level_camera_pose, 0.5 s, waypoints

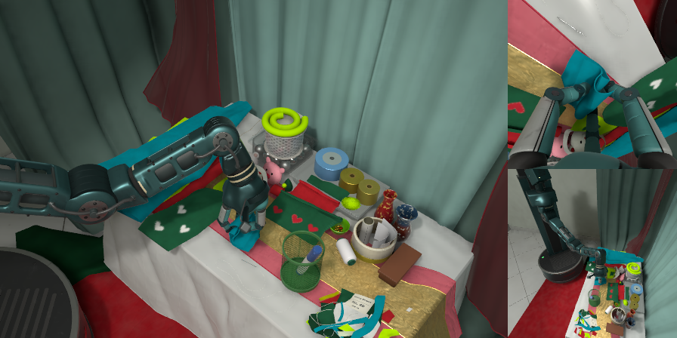R -25 869 723, -12 99 7, -86 -14 49, 9, tips 0 -12 153, 11 7 153, -11 6 153. Camera 891, 1 69 72, 100 -1 0
R494717431488599507414486549009t500500500i500500500m500500500

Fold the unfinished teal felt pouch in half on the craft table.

R494718431488599507414486549067t500481499i531518505m468519505
